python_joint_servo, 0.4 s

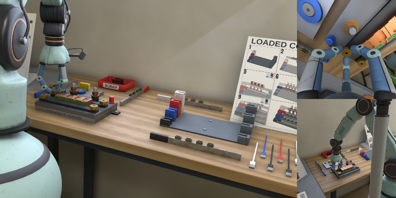R joints -22 25 118 -6 30 -164, 384 160 52, 1 0 -100, -98 -18 -1, 23, tips 0 -19 147, 17 9 146, -18 10 146. Torso joints 286. Base. Camera -483 -500 381, 89 34 -31, 37 -92 7
arm.servo_j([-0.381, 0.430, 2.065, -0.100, 0.525, -2.860])
arm.gripper.move(0.023)
arm.move_thumb(0.000, -0.019, 0.147)
arm.move_index(0.017, 0.009, 0.146)
arm.move_middle(-0.018, 0.010, 0.146)
torso.move(0.286)
base.move(0.000, 0.000, 0.000)

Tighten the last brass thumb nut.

arm.servo_j([-0.378, 0.429, 2.069, -0.093, 0.518, -2.486])
arm.gripper.move(0.005)
arm.move_thumb(0.000, -0.009, 0.143)
arm.move_index(0.005, 0.003, 0.142)
arm.move_middle(-0.007, 0.004, 0.142)
